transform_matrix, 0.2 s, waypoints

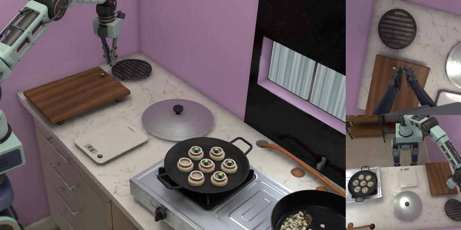R 641 318 138, 6 4 -100, 50 -86 0, 13. Base. Camera -231 -1235 1101, 50 65 -57, 80 -60 2
matrix: 0.861 0.504 0.060 0.641 0.503 -0.864 0.039 0.318 0.072 -0.004 -0.997 0.138; gripper: 0.013
base: 0.000 0.000 0.000

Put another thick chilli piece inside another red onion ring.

matrix: 0.893 0.446 0.059 0.635 0.444 -0.895 0.037 0.289 0.069 -0.007 -0.998 0.175
